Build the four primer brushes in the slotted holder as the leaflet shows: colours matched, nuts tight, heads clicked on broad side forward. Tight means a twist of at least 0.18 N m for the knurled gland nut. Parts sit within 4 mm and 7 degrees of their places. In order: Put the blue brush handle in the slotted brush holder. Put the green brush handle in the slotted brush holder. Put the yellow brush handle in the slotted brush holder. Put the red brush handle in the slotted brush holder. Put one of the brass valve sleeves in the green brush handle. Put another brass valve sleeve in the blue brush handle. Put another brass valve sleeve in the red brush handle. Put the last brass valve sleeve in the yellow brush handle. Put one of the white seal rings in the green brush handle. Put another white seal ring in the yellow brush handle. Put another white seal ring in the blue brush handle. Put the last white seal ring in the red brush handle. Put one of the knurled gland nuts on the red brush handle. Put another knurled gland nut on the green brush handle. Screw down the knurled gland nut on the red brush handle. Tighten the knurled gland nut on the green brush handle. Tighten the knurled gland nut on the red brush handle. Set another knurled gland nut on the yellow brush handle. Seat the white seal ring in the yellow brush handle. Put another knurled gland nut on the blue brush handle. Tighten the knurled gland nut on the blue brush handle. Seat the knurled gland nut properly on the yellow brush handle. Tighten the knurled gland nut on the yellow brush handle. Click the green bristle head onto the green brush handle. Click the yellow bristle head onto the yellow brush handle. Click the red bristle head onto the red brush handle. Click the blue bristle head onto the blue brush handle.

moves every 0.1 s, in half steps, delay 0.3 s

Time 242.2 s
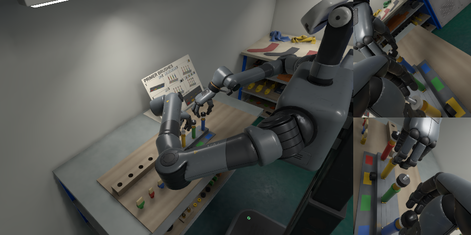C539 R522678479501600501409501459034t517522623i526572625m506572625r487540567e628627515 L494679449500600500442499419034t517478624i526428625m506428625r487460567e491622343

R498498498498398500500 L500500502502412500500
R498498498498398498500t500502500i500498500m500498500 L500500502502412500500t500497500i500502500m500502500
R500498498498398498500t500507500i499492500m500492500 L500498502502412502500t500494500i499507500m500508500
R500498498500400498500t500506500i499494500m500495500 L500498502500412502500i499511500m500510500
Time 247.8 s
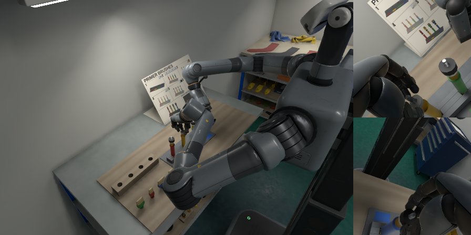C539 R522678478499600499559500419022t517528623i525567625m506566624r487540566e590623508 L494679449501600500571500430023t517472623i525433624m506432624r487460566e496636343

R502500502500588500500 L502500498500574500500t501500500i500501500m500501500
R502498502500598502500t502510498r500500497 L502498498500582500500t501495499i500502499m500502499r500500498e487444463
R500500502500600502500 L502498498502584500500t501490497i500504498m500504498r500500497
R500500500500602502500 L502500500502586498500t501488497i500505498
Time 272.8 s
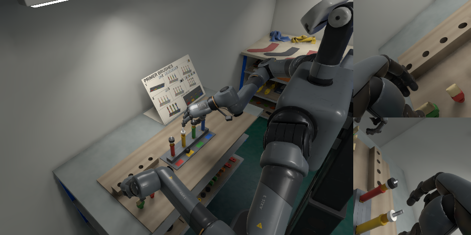C539 R503671449458587528412469463030t517514624i526578625m506544575r487540567e607635510 L448693372499600500576500435034t517478623i526428625m506428624r487459566e533638296

R496548489523480507500
R496550489523480507500
R498554491524480505500
R497556493524482505500
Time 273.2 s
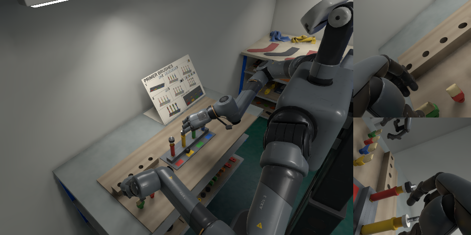C539 R501680446449579534421473444030t517514624i526578625m506544575r487540567e606638508 L448693372499600500576500435034t517478623i526428625m506428624r487459566e533638296

R499554496522484504500
R500548498518486503500e497510493
R502528500
R502508500502498500500
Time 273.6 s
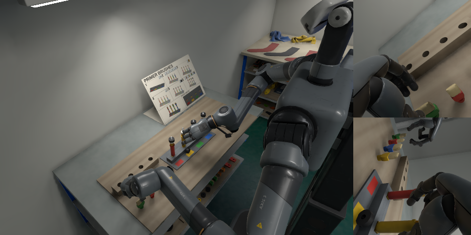C539 R500692445441570539431481430030t517514624i526578625m506544575r487540567e605642505 L448693372499600500576500435034t517478623i526428625m506428624r487459566e533638296

R500500500
hold
hold
hold
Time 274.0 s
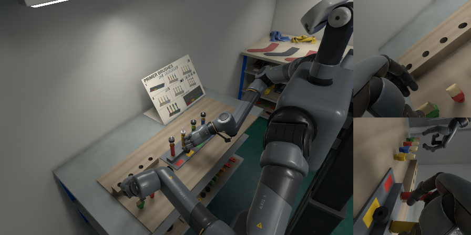C539 R500697444438567541435485425030t517514624i526578625m506544575r487540567e605643505 L448693372499600500576500435034t517478623i526428625m506428624r487459566e533638296

hold
R500498502
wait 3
R504510499t500503500i500499500
R509520498t500509499i499493499m500500499r500500499
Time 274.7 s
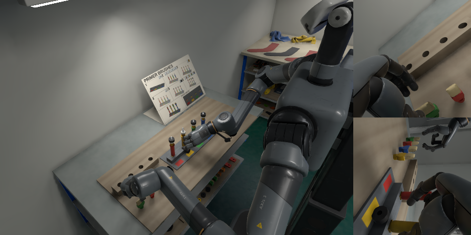C539 R500696445438567541435485425030t517514624i526578625m506544575r487540567e605642505 L448693372499600500576500435034t517478623i526428625m506428624r487459566e533638296

R509524496t500504500i500498500m500500501r500500499
R507526497t500506499i499494499m500500499
R504526499t500498500i500501500m500500501r500500501
R502528500r500500501
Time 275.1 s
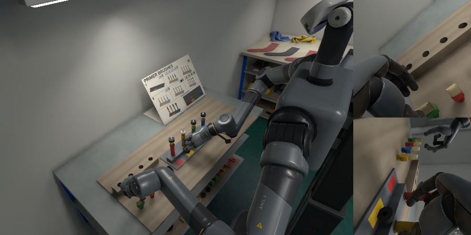C539 R501700444438567541435485425022t517520623i526573625m506544574r487540566e606645504 L448693372499600500576500435034t517478623i526428625m506428624r487459566e533638296

R500526500
R500524500
R499520504t501504501i499496501
R498506502
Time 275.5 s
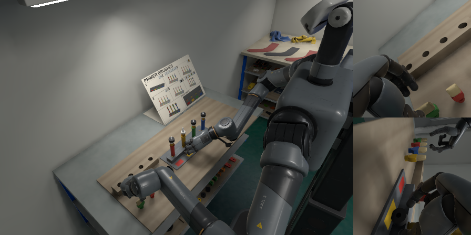C539 R502705444438567540435485425023t516519623i526574625m506544575r487540567e608647502 L448693372499600500576500435034t517478623i526428625m506428624r487459566e533638296

Ri500495500
Rt499505500i499493500
Rt499505500i499493500
Rt499505500
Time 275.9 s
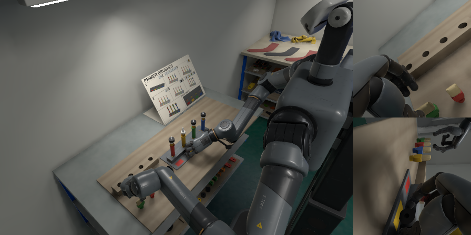C539 R502708444438567541435485426019t518522624i526570625m506544575r487540567e608649501 L448693372499600500576500435034t517478623i526428625m506428624r487459566e533638296

Rt499505499i499493499
Rt499506498i499493498m500500499
Rt501516495i499483494m500500497r500500498
Rt502526491i498475489r500500497
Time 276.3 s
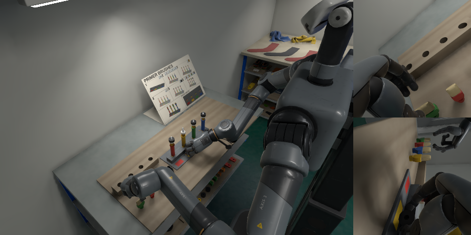C539 R502708444438567541435485426012t518525624i525564626m506544575r487540567e608649501 L448693372499600500576501435034t517478623i526428625m506428624r487459566e533638296

Rt503529490i498472487m500500497
Rm500500497r500500497
Rm500500497r500500497
Rm500500497
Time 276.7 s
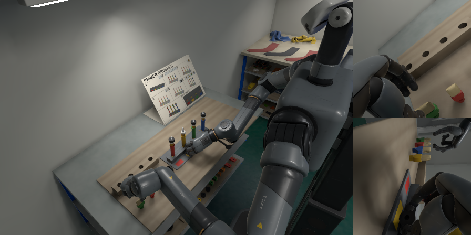C539 R502708444438567541435485426009t516528623i525563625m506544572r487540564e608649501 L448693372499600500576501435034t517478623i526428625m506428624r487459566e533638296

Rm500500497r500500497
hold
R498496502m500500497r500500497
R500488500
R502480498t506527491m500500497r500501498
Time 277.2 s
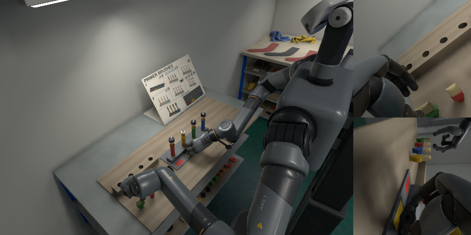C539 R502708444438567541435485426009t516528623i525562625m506544568r487540561e608649501 L448693372499600500576501435034t517478623i526428625m506428624r487459566e533638296

R505476497e494482511
R507472493t507520494i498478491m500501498r500501498
R510466492t507512497i499485495m500501498r500501498
R510472492496502499500i499486495r500501499
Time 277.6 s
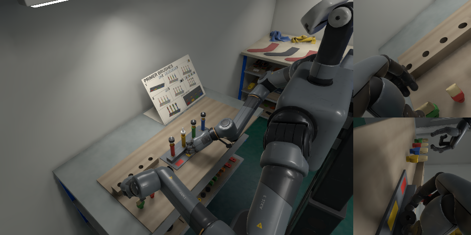C539 R503704443438567541435485425009t514528623i525562625m506544565r487541558e608647502 L448693372500600500576500435034t517478623i526428625m506428624r487459566e533638296

R511488496488504500500r500501499
R513502498478506498500r500501500
R513506498472508497500
R513506498468510498500
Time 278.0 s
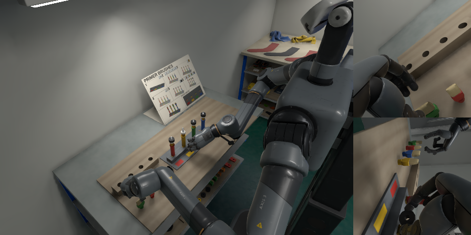C539 R505699442439569539434482427011t518527623i525563625m506545563r486542556e609645504 L448693372500600500576500435034t517478623i526428625m506428624r487459566e533638296

R512506500466512495500
R510504502474510497500
R504502499488504500500t502513497
R502500500
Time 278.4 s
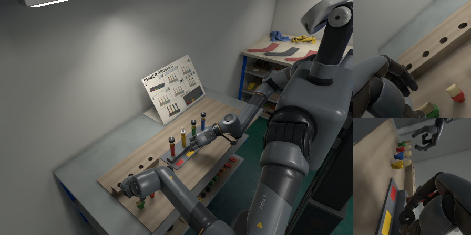C539 R507700441442577528429470436011t518527623i525563625m506545563r486543556e614648503 L448693372500600500576500435034t517478623i526428625m506428624r487459566e533638296

R500500500500500500500
R500500500
R502500498492502498500
R506502499478508496500e513504498
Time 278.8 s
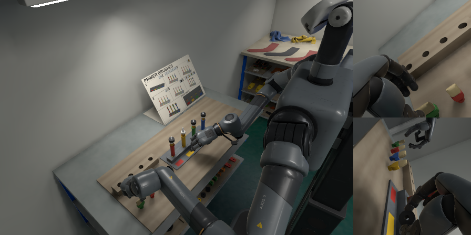C539 R508701441444580523427465442011t517526623i525562625m506545563r486543556e618650502 L448693372499600500576500435034t517478623i526428625m506428624r487459566e533638296

R510504500471512492500
R510504502469514492500
R510504500467514491500
R510504500467514491500
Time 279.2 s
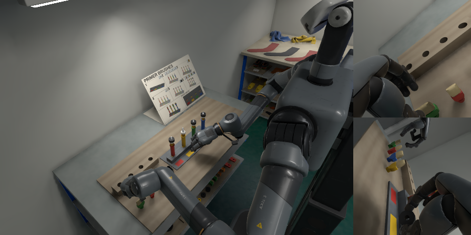C539 R510701441448584515423461450011t517526623i525562625m506545563r486543556e621651501 L448693372500600500576500435034t517478623i526428625m506428624r487459566e533638296

R510504500469514492500
R508506500469514490500
R508506502470514488500
R508506502470514488500
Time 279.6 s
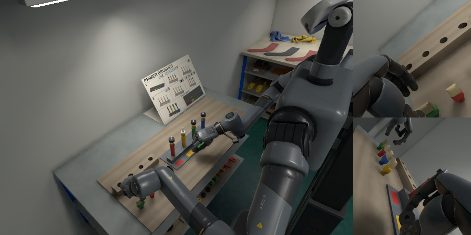C539 R512703440454589498415456470011t517526623i525562625m506545563r486543556e626654499 L448693372500600500576500435034t517478623i526428625m506428624r487459566e533638296

R510504502472514488500
R510504500472514486500
R508506500471516484500
R508506500471516484500
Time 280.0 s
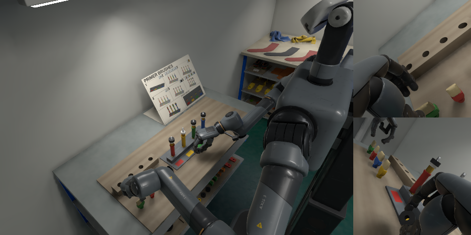C539 R514704440461591484410459487011t517526623i525562625m506545563r486543556e629655498 L448693372500600500576500435034t517478623i526428625m506428624r487459566e533638296

R510506500473514484500
R510506502473514482500e500490510
R510506502473514482500
R510506500473514480500
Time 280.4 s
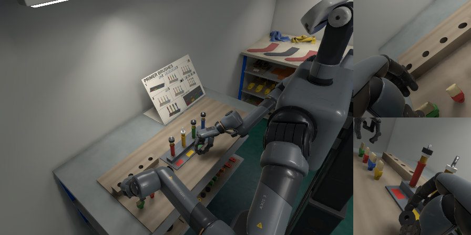C539 R516705439469589466405470507011t517526623i525562625m506545563r486543556e631656497 L448693372499600500576500435034t517478623i526428625m506428624r487459566e533638296

R511508498473512480500
R511508498475512481500
R512508500476512479500
R512508500476512477500
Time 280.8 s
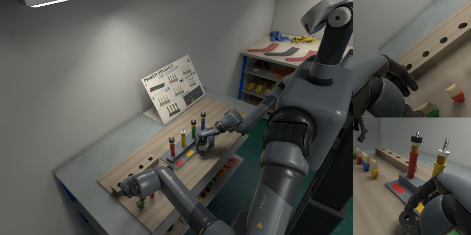C539 R519706439478584451403487522011t517526623i525562625m506545563r486543556e631654499 L448693372499600500576500435034t517478623i526428625m506428624r487459566e533638296

R512508500478512479500
R510508500483508484500
R508506500488506489500
hold
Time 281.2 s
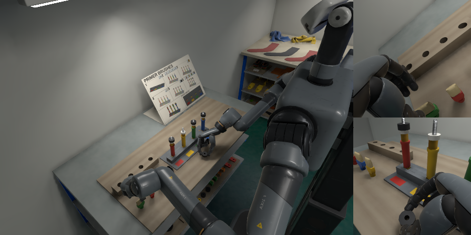C539 R522708438485577438405507531011t517526623i525562625m506545563r486543556e630652501 L448693372499600500576500435034t517478623i526428625m506428624r487459566e533638296

hold
hold
R499502506500498498500
R498504512
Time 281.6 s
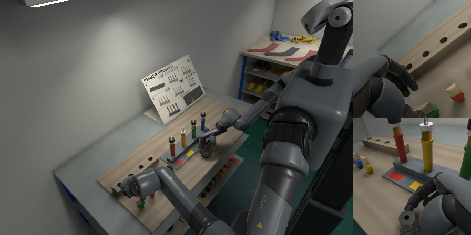C539 R523709438487574434407514533011t517526623i525562625m506545563r486543556e631651502 L448693372499600500576500435034t517478623i526428625m506428624r487459566e533638296

R498508512500500498500
R500512508
R499510504500500498500
R500508500
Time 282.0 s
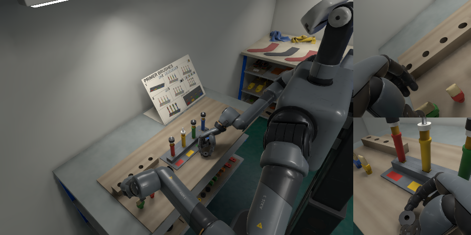C539 R522709439488574434407514533011t517526623i525562625m506545563r486543556e630650503 L448693372499600500576500435034t517478623i526428625m506428624r487459566e533638296

R500508498
R500506500t502510498i499490497
R502506500t501504499i500497499
Rt500499500i500501500
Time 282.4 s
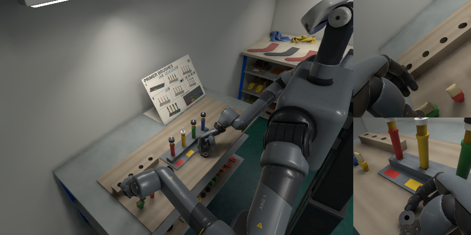C539 R522711440489575434407515533011t517526623i525562625m506545563r486543556e629650503 L448693372499600500576500435034t517478623i526428625m506428624r487459566e533638296

Rt500499500i500502500
Rt500499500i500503500
Rt500499500
Rt500495500i501509501m500500502r500499502
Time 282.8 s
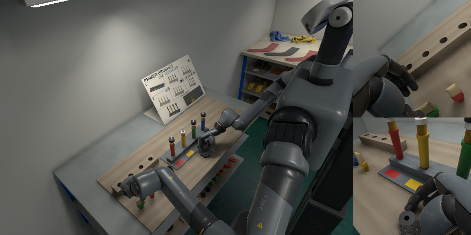C539 R522712440489574434407515533014t517524624i525563625m506545563r486543556e629650502 L448693372499600500576501435034t517478623i526428625m506428624r487459566e533638296

Rt500489500i502517501m500500506r500499505
Rt500485499i502522500m500500507r500499505
Rt500492500i502522500m500500506r500499505
Rt500499500i502518499m500500505r500499505
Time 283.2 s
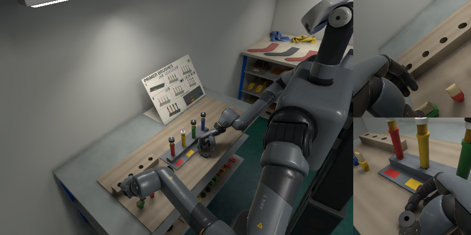C539 R522712440489574434407515533020t517519624i525566624m506545565r487542558e629650502 L448693372499600500576501435034t517478623i526428625m506428624r487459566e533638296

Ri501513499m500499505r500499505
Ri501509500r500499503
Rr500500503
Ri500502501m500500501r500500503
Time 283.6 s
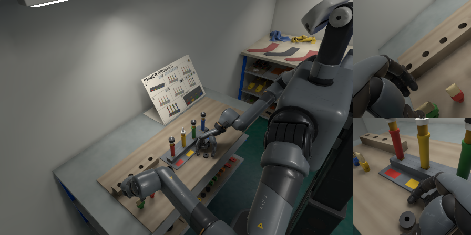C539 R523711440488574434407514533036t517512624i527583624m506545572r487541563e629650502 L448693372499600500576501435034t517478623i526428625m506428624r487459566e533638296

Ri500500501
Ri500499501r500501503
Ri500497501
Ri500496501r500502502
Ri500495501
R497506504i499494500e490490508
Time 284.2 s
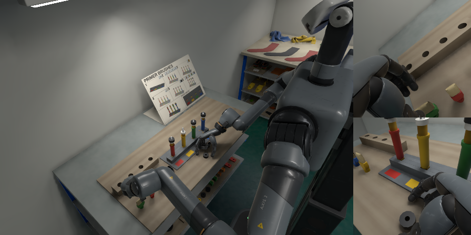C539 R523711440488574434407514533035t517513624i527586625m506544575r487539567e630651502 L448693372499600500576501435034t517478623i526428625m506428624r487459566e533638296

R498490510i499493500r500502502e493480517
R501472516i499492500r500502502e495470524
R502456519i500497500e499462526
R505452517r500500499e501462525
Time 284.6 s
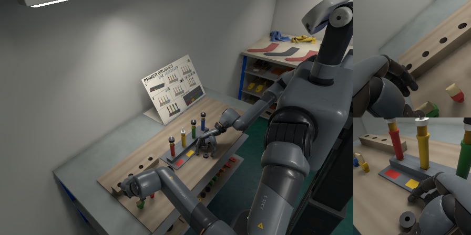C539 R523711440488574434407514534034t517513624i527583625m506544575r487540567e630649503 L448693372499600500576501435034t517478623i526428625m506428624r487459566e533638296

R505454515i500501500r500499498e502464523
R504462513
R500478508
hold
